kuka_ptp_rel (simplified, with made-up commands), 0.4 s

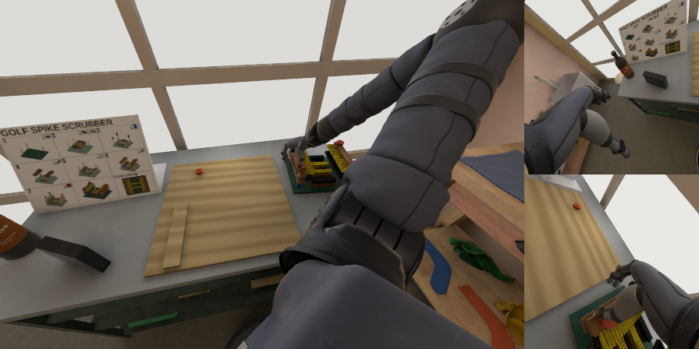R joints 8 126 -61 112 23 5 92, 339 -573 133, 0 0 -100, 99 -15 -1, 49, tips 21 10 125, 23 74 125, 6 75 125, -10 40 66, -22 39 60. L joints 4 118 36 118 111 -79 43, 400 304 462, 0 0 -100, -100 0 0, 96, tips 15 12 123, 21 -106 124, 4 -106 125, -13 -107 122, -28 -104 102. Torso joints 777. Base. Head -52 44. Camera 99 -63 604, 44 -57 -70, -79 -61 0

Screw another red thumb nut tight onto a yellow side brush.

R: PTP_REL {A1 2.50, A2 -1.23, A3 -5.04, A4 -6.99, A5 -2.63, A6 10.45, A7 -4.60}
R: GRIP(38.0)
R: SET_thumb({thumb_x -0.3, thumb_y 4.9, thumb_z -0.4})
L: PTP_REL {A1 0.46, A2 -0.15, A3 0.08, A4 0.33, A5 0.10, A6 -0.30, A7 0.22}
SET_base({forward 0.1, left 0.0, turn_left 0.06})
